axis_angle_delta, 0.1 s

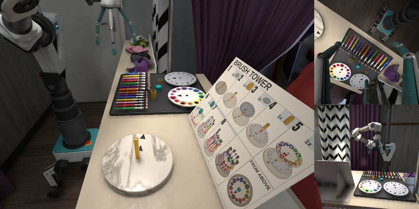R 396 -189 267, -1 3 -100, -1 100 3, 175, tips 0 -96 200, 83 48 200, -83 48 200. Base. Camera 489 -973 466, 9 83 -56, 99 -11 0

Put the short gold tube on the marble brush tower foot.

position: 0.0 -0.4 0.3; rotation: -0.95 -0.22 -0.22 2.2
